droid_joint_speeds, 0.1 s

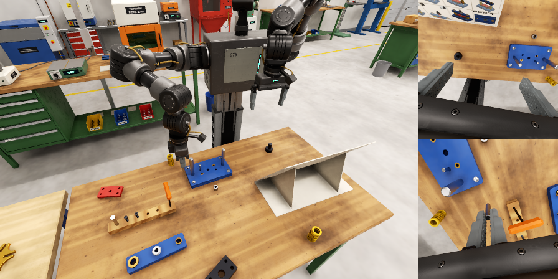R joints 111 48 -122 103 -72 9 -128, 509 -381 1048, 0 -1 -100, 100 2 0, 9. L joints 145 -9 -129 98 -33 48 -157, 456 -25 1241, 0 0 -100, 0 -100 0, 110. Torso joints 833. Base. Camera 1058 -383 1624, -75 16 -64, 21 98 -1

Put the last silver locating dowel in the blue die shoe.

[-0.28, -0.32, 0.04, 0.53, 0.21, -0.38, 0.30, 1.00, 0.01, 0.00, 0.00, -0.01, 0.00, 0.02, -0.01, 0.00, -0.007, 0.000, 0.000, 0.00]
